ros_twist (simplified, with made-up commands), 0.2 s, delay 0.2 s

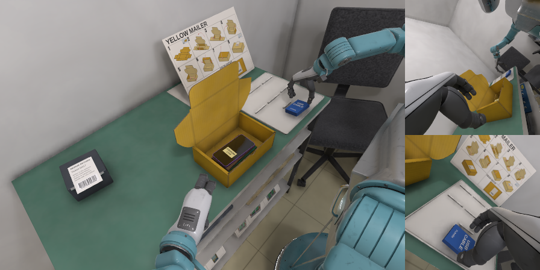R 460 -259 872, -16 0 -99, 98 -10 -16, 59, tips 15 10 125, 21 84 125, 4 84 125. L 384 332 969, 32 -55 -77, -39 66 -64, 46, tips 15 -16 125, 22 -77 125, 4 -77 125. Base. Camera 181 507 1471, 51 -45 -73, -71 -70 -6

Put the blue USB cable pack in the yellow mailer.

right_twist: {linear: {x: -0.004, y: 0.003, z: -0.082}, angular: {x: 0.00, y: 0.00, z: 0.00}}
right_gripper: {position: 0.059}
right_thumb: {thumb_x: 0.000, thumb_y: 0.000, thumb_z: 0.000}
right_index: {index_x: 0.000, index_y: 0.000, index_z: 0.000}
right_middle: {middle_x: 0.000, middle_y: 0.000, middle_z: 0.000}
left_twist: {linear: {x: 0.000, y: 0.000, z: 0.000}, angular: {x: 0.00, y: 0.00, z: 0.00}}
left_gripper: {position: 0.046}
left_thumb: {thumb_x: 0.000, thumb_y: 0.000, thumb_z: 0.000}
left_index: {index_x: 0.000, index_y: 0.000, index_z: 0.000}
left_middle: {middle_x: 0.000, middle_y: 0.000, middle_z: 0.000}
cmd_vel: {linear: {x: 0.000, y: 0.000}, angular: {z: 0.00}}
